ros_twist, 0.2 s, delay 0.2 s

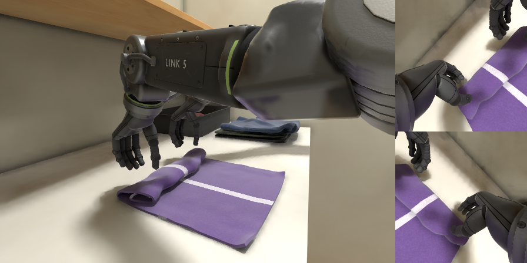R 538 17 67, -17 7 -98, 98 15 -16, 37, tips 13 15 104, 18 64 105, 3 64 105, -10 65 102, -23 66 92. L 539 173 65, -17 -6 -98, -97 19 15, 37, tips 13 -14 104, 18 -64 105, 3 -64 105, -10 -65 102, -23 -66 92. Base. Camera 260 481 220, 45 -86 -22, -89 -46 -1

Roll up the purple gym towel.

right_twist: {linear: {x: 0.000, y: 0.000, z: 0.000}, angular: {x: 0.01, y: 0.01, z: -0.01}}
right_gripper: {position: 0.037}
right_thumb: {thumb_x: 0.000, thumb_y: 0.000, thumb_z: 0.000}
right_index: {index_x: 0.000, index_y: 0.000, index_z: 0.000}
right_middle: {middle_x: 0.000, middle_y: 0.000, middle_z: 0.000}
right_ring: {ring_x: 0.000, ring_y: 0.000, ring_z: 0.000}
right_little: {little_x: 0.000, little_y: 0.000, little_z: 0.000}
left_twist: {linear: {x: -0.001, y: -0.002, z: 0.001}, angular: {x: 0.00, y: 0.00, z: 0.00}}
left_gripper: {position: 0.037}
left_thumb: {thumb_x: 0.000, thumb_y: 0.000, thumb_z: 0.000}
left_index: {index_x: 0.000, index_y: 0.000, index_z: 0.000}
left_middle: {middle_x: 0.000, middle_y: 0.000, middle_z: 0.000}
left_ring: {ring_x: 0.000, ring_y: 0.000, ring_z: 0.000}
left_little: {little_x: 0.000, little_y: 0.000, little_z: 0.000}
cmd_vel: {linear: {x: 0.000, y: 0.000}, angular: {z: 0.00}}
